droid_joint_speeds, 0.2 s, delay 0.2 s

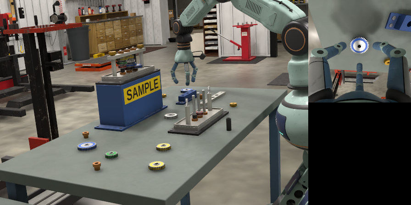R joints 48 50 67 8 58 -94, 410 -472 54, 1 0 -100, 74 67 1, 73, tips 0 -45 146, 38 22 146, -39 22 146. Torso joints 272. Base. Camera 314 1521 438, 12 -96 -23, -99 -11 -8

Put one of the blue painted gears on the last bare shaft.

[-0.01, 0.12, 0.07, 0.02, -0.19, -0.02, 0.55, 0.000, 0.013, 0.000, -0.011, -0.005, 0.000, 0.010, -0.005, 0.000, 0.000, 0.000, 0.000, 0.00]
